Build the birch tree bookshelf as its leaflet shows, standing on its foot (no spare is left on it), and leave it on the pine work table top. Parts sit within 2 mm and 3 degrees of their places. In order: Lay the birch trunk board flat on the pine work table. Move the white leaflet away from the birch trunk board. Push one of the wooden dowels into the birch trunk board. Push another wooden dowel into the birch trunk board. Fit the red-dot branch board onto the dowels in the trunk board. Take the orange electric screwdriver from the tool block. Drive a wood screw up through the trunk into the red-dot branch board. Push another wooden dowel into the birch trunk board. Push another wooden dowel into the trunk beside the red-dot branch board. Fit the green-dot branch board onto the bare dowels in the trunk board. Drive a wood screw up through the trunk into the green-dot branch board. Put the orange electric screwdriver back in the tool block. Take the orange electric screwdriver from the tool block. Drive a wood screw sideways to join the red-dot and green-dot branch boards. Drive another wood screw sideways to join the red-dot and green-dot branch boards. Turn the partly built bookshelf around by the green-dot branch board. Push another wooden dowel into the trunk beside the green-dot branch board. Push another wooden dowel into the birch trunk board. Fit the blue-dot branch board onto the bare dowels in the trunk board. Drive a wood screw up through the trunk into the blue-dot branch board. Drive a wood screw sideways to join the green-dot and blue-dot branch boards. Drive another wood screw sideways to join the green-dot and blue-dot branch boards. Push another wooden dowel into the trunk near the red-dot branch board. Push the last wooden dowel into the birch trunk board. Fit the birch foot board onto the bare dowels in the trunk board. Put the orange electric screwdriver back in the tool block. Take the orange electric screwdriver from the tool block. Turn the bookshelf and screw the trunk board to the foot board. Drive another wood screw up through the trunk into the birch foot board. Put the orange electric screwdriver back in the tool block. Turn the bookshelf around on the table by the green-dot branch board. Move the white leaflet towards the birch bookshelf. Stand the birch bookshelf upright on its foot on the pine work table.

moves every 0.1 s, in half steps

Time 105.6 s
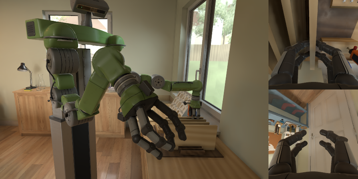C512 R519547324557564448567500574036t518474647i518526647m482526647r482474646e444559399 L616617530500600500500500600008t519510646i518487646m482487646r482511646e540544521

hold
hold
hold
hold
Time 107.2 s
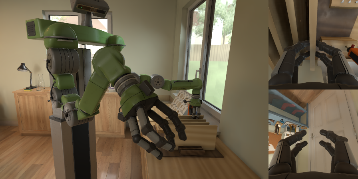C512 R519547324557564448567500574036t518474647i518526647m482526647r482474646e444559399 L617612530501600500500500600008t519510646i518487646m482487646r482511645e539544521

L496432500
L494412500
L494394498t500465476i500549460
L494386498
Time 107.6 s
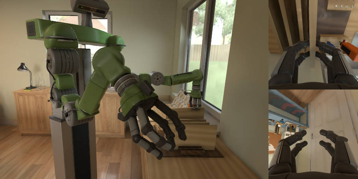C512 R519547324557564448567500574036t518474647i518526647m482526647r482474646e444559399 L616597530502600500500500600008t519510646i518487646m482487646r482511645e538538520

L496380500
L496380500
L496380500
L496382500500498504500
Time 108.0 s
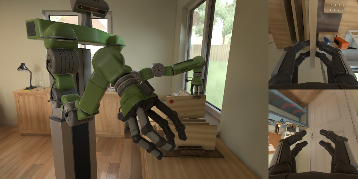C512 R519547324557564448567500574036t518474647i518526647m482526647r482474646e444559399 L616571530502600500500500600008t519511646i518487646m482487646r482511645e539524521

L494396506500494504500
L490414512500488502500
L486444524500480502500
L484466536500470502500
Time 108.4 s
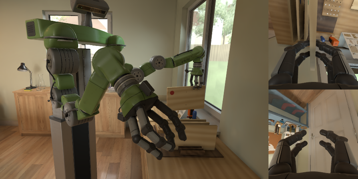C512 R519548324557564448567500574036t518474647i518526647m482526647r482474646e444559399 L615556534501600501488500599008t519511646i518487646m482487646r482511645e540511522

L482486542500464502500
L484492544500462502500
L482496546500462502500
L482494544500462502500
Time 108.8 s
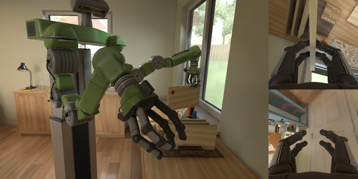C512 R519547324557564448567500574036t518474647i518526647m482526647r482474646e444559399 L613556543501600501461500592008t519511646i518487646m482487646r482511645e538511527

L482494544500462504500
L482494544498462502500
L478496544498462502500
L478496544500462502500
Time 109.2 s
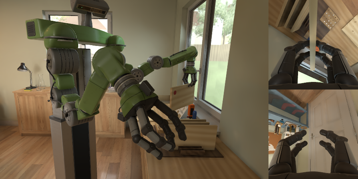C512 R519547324557564448567500574036t518474647i518526647m482526647r482474646e444559399 L609556553501600501437500578008t519511646i518487646m482487646r482511645e537511531

L478494542500462502500
L476492542500462500500
L474494540498462500500
L474494540498462502500
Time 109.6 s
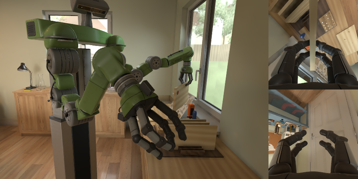C512 R519547324557564448567500574036t518474647i518526647m482526647r482474646e444559399 L605556562501600501418500557008t519511646i518487646m482487645r482511645e534512535

L476494542498462502500
L476494542500462500500
L474496542500460500500
L474494540498462500500
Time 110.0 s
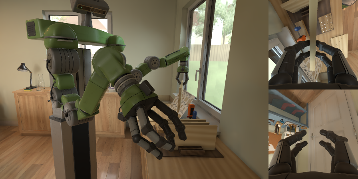C512 R519547324557564448567500574036t518474647i518526647m482526647r482474646e444559399 L601556571501600502405500532008t519511646i518487646m482487645r482511645e532513539

L472494540498462500500
L472494538498462500500
L470496536498462500500
L470494536498462500500
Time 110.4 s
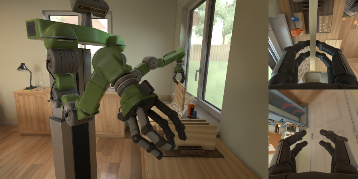C512 R519547324557564448567500574036t518474647i518526647m482526647r482474646e444559399 L596556579501600502400501504008t519511646i518487646m482487645r482511645e529513543

L470494538498462500500
L470494536498462498500
L470496536498462498500i500549459m500548462r500455464
L470494536498462498500
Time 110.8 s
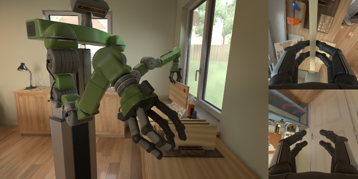C512 R519547324557564448567500574036t518474647i518526647m482526647r482474646e444559399 L590556588501600502403501476008t519511646i518487646m482487645r482511645e526514547

L470492536498462498500
L470494532498464498500
L478496520498476500500
Le506528508
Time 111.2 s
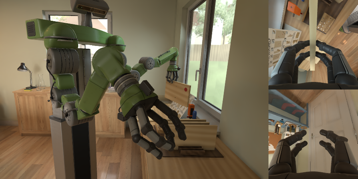C512 R519547324557564448567500574036t518474647i518526647m482526647r482474646e444559399 L586556593501600502410502457008t519511646i518487646m482487645r482511645e524514550

L496494498498500498500
hold
hold
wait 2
Le508528504
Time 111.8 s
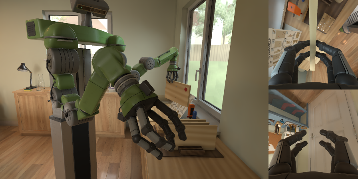C512 R519547324557564448567500574036t518474647i518526647m482526647r482474646e444559399 L586556593501600502410502456008t519511646i518487646m482487645r482511645e524514550

L494496498
hold
hold
hold
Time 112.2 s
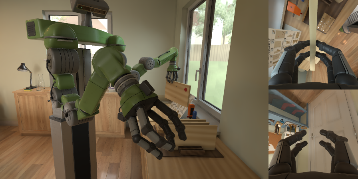C512 R519547324557564448567500574036t518474647i518526647m482526647r482474646e444559399 L586556593501600502410502456008t519511646i518487646m482487645r482511645e523514550

Re502498500 L484494512498484498500e498510508
Re502496500 L472494526498468498500e492518516
Re502496500 L464494534498462498500e488516518
L464494534498462498500
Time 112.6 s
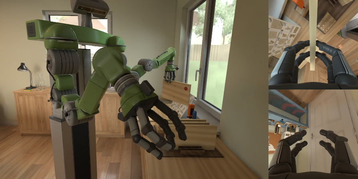C512 R519547324557564449567500574036t518474647i518526647m482526647r482474646e444558399 L582556598501600502419502441008t519511646i518487646m482487645r482511645e522517552

L464494534498460498500
L466494532498460496500
L466494530498462496500
L464494530498462498500i500549458r500455465
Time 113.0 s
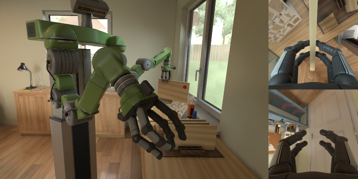C512 R519547324557564448567500574036t518474647i518526647m482526647r482474646e444558399 L574556606502600502442503418008t519511646i518487646m482487645r482511645e518516555

L462494530498462498500
L464494530498462496500
L462494528498462496500
L462494526500462496500
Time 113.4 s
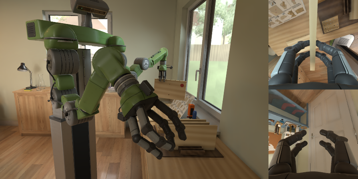C512 R519547324557564448567500574036t518474647i518526647m482526647r482474646e444558399 L568556611502600502464502407008t519511646i518487646m482487645r482511645e514515558

L460494524500462496500
L462494524500462496500
L462494526500462496500
L462494526498462496500
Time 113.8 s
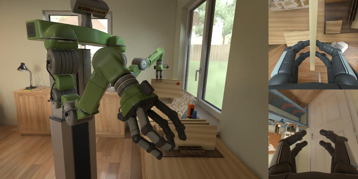C512 R519547324557564448567500574036t518474647i518526647m482526647r482474646e444558399 L560556618503600503495503400008t519511646i518487646m482487645r482511645e510516560

L460494526498462496500
L460494526500462496500
L460494522500462496500
L458494520500462496500
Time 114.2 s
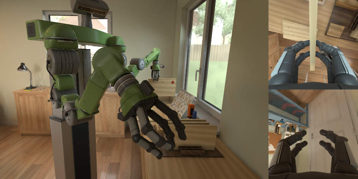C512 R519547324557564448567500574036t518474647i518526647m482526647r482474646e444558399 L552556623503600503523502403008t519511646i518487646m482487645r482511645e506516562

L458494520500462496500
L458494520500460496500
L460494520500462496500
L458494520500462498500
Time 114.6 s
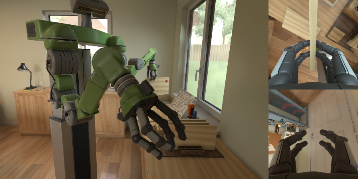C512 R519547324557564448567500574036t518474647i518526647m482526647r482474646e444558399 L544556628503600503549501413008t519511646i518487646m482487645r482511645e502517564

L460498520502464498500
L464504518502466496500
L472520512502474496500
L478538508502482498500
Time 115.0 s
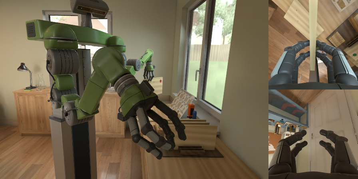C512 R519547324557564448567500574036t518474647i518526647m482526647r482474646e444558399 L538558631503600504566501425008t519511646i518487646m482487645r482511645e499518565

L488558504
L494568500502498498500
L496576498t499465477i500549457
L496576498
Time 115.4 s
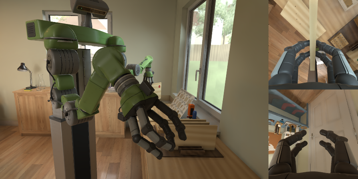C512 R519547324557564448567500574036t518474647i518526647m482526647r482474646e444558399 L537573632503600504569501428008t519511646i518487646m482487645r482511645e498528564

L496576498
L496576498
L498576500
L498574500
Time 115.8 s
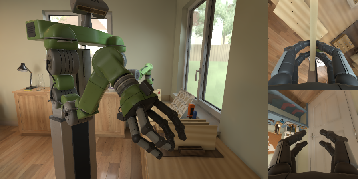C512 R519547324557564448567500574036t518474647i518526647m482526647r482474646e444558399 L537593632502600503569501428008t518511646i518487646m482487645r482511645e497538563

L498570498
L498564498
L498548498
L496528498
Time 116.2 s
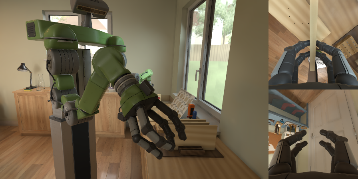C512 R519547324557564448567500574036t518474647i518526647m482526647r482474646e444558399 L537606631502600503569501428008t518511646i518487646m482487645r482511645e497545562

L496510500
hold
Le502544504
hold
L498494498
Le502544504
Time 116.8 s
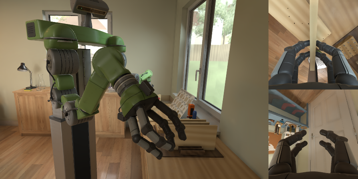C512 R519547324557564448567500574036t518474647i518526647m482526647r482474646e444558399 L537607632503600504569501428008t518511646i518487646m482487645r482511645e497547562

L500494498
Le504542504
Le502544504
Le502544504
Le502544504
Le502544504
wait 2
L498498498
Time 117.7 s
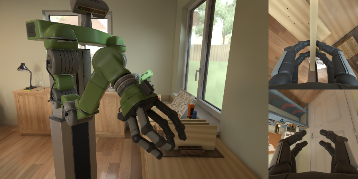C512 R519547324557564448567500574036t518474647i518526647m482526647r482474646e444558399 L537607631503600504569501428008t518511646i518487646m482487645r482511645e497547562

L500502498
L500506498
L500506498502500500500
L500506498
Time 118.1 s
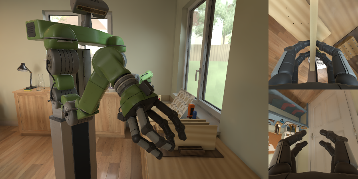C512 R519547324557564448567500574036t518474647i518526647m482526647r482474646e444558399 L537609631502600504569501428008t518511646i518487646m482487645r482511645e497547562

L498506498
L498506500
L496506500
L496506498
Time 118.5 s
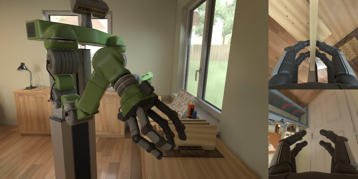C512 R519547324557564448567500574036t518474647i518526647m482526647r482474646e444558399 L537611631502600504569502428008t518511646i518487646m482487645r482511645e498548562

L498508498
L498510500
L498514500
hold
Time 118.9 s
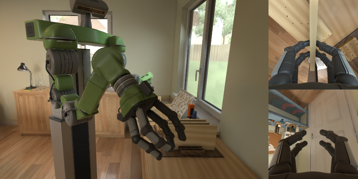C512 R519548324557564449567500574036t518474647i518526647m482526647r482474646e444558399 L537612631502600504569502428008t518511646i518487646m482487645r482511645e498548562

L498514498t501465476i500549456m500547463r500455466
hold
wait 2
L498516500
L498520500
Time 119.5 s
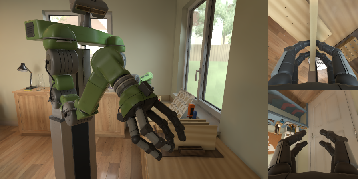C512 R519548324557564449567500574036t518474647i518526647m482526647r482474646e444558399 L537612631502600504569502428008t519511646i518487646m482487645r482511645e498549562

L498524500
L498528498
L498534498
L498538500t500464474i500548462r500454463
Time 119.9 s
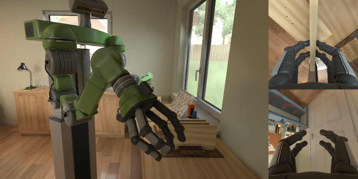C512 R518548323557564449567500574036t518474647i518526647m482526647r482474646e444558399 L537613631502600505569502428008t519511646i518487645m482487645r482511645e498549562

L498540500
L498544498
L498548498
L498552500
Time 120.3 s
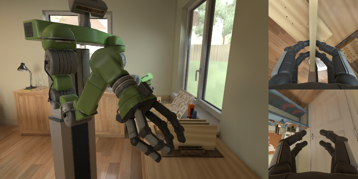C512 R518548323557564449567499574036t518474647i518526647m482526647r482474646e444558399 L537614631503600506569502428008t519510646i518487646m482487644r482510644e498550562

L498554500
L498556498
L498556498
L498558500
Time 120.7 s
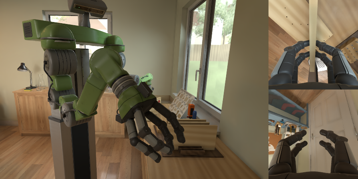C512 R518548323557564449567499574036t518474647i518526647m482526647r482474646e444558399 L538615631503600506569503428008t519510645i518487645m482487644r482510644e498550562

L502560502
L504564504
Lt500465476r500455466
hold
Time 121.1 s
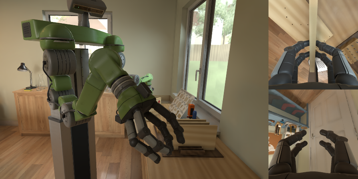C512 R517548322557564449567499574036t518474647i518526647m482526647r482474646e444558400 L538616631503600507569503428008t518510645i518487645m482487644r482510643e499550563

L496560496
L490560490
L490560490
hold
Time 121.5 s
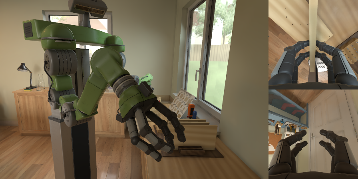C512 R518548323557564449567499574036t518474647i518526647m482526647r482474646e444558400 L537616631503600507569503428008t518510645i518487645m482487644r482510643e498551562

L498560500
L504560506
L504558504
hold
